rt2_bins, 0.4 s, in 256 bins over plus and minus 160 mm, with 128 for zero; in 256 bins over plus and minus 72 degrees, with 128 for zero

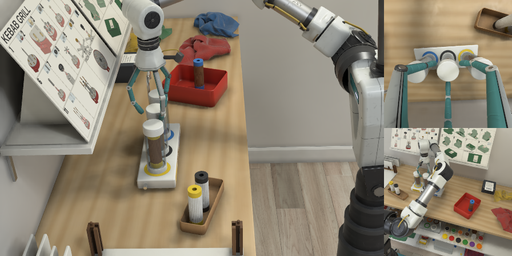R 633 -86 182, 0 0 -100, 53 85 0, 68, tips 0 -41 199, 35 20 200, -35 20 199. Base. Camera 401 1331 1042, 8 -84 -54, -100 -6 -5

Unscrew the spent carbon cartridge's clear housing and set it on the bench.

0 128 128 128 128 128 130 179 128 134 128 122 125 128 132 126 128 128 128 128
